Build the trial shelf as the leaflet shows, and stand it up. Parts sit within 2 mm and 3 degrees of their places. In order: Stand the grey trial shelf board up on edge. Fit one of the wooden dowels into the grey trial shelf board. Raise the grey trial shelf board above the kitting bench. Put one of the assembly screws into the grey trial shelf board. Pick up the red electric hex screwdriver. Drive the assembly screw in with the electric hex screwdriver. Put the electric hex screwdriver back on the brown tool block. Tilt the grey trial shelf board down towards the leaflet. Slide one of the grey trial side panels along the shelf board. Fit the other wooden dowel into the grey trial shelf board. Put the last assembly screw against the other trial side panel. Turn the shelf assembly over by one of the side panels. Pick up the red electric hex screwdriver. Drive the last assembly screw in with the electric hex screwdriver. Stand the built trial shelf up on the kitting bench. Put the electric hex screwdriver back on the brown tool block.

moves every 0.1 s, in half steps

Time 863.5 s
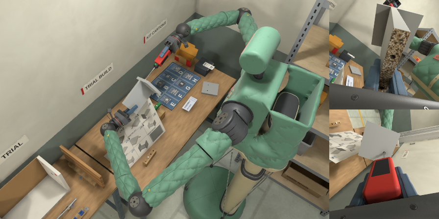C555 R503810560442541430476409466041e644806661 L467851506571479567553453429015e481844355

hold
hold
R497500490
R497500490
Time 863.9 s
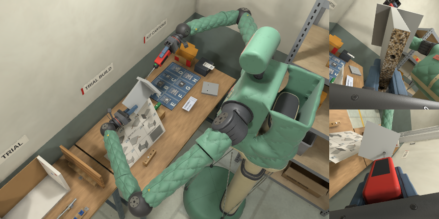C555 R503810560442541430476409466041e644806661 L467851506571479567553453429015e481844355

R497500488
hold
hold
R497500490
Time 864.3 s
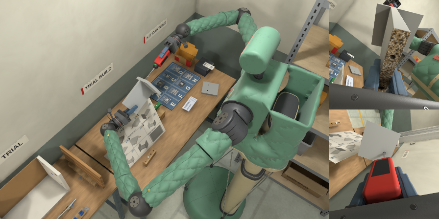C555 R503810560442541430476409466041e643806661 L467851506571479567552453429015e481844355

hold
R497500490
hold
R499500490
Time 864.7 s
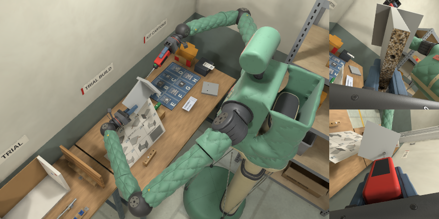C555 R503810559442541430476409466041e643806661 L467851506571479567552452429015e481844355

R499500490
hold
hold
hold
